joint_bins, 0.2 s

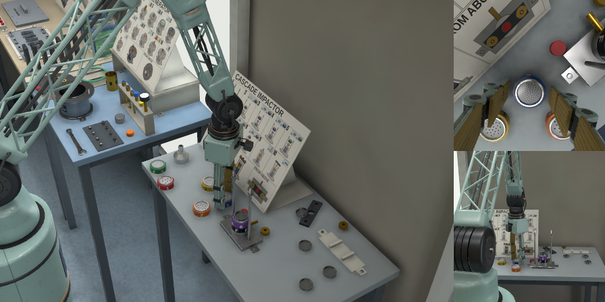R joints 7 39 123 -1 18 -136, 653 -82 883, 0 0 -100, -78 -63 0, 70. Torso joints 152. Camera 6 -1200 2047, 40 68 -61, 86 -51 0

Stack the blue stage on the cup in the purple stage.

128 128 128 128 128 128 73 128
